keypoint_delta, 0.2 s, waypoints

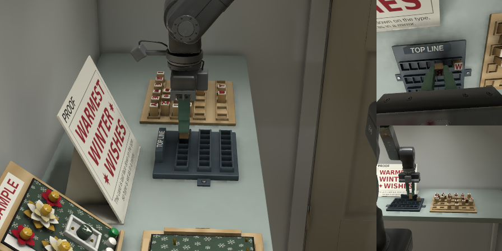R -3 536 1110, 0 100 0, 3 0 100, 17. Base. Camera 597, 0 44 90, 100 -1 0

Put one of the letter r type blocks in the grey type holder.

R500518500500500507500500493 B501500500
